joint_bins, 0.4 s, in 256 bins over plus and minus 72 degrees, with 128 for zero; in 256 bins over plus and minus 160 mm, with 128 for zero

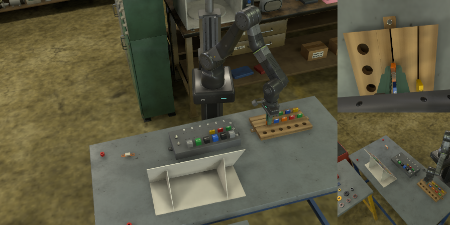R joints -41 44 89 0 48 117, 478 272 43, 0 0 -100, -97 -24 0, 8. Torso joints 501. Base. Camera 1976 -102 1406, -76 -8 -64, -2 100 -9

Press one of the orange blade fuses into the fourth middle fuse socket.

131 117 126 128 141 125 0 128 128 128 128
